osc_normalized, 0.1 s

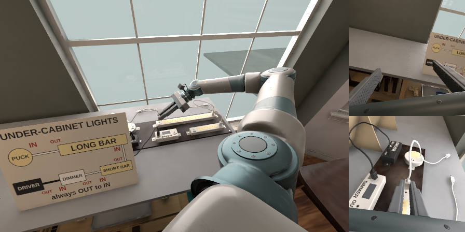R 526 -448 77, 42 71 -56, 86 -51 0, 13. L 461 470 274, 76 -55 -35, -45 -83 32, 128. Base. Head -50 41. Camera 106 -65 569, 48 -58 -65, -77 -64 0

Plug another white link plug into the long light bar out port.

[0.002, -0.001, -0.010, 0.000, 0.000, 0.000, 1.00, 0.000, 0.000, 0.000, 0.000, 0.000, 0.000, -1.00, 0.000, 0.000, 0.000, 0.000, 0.000]
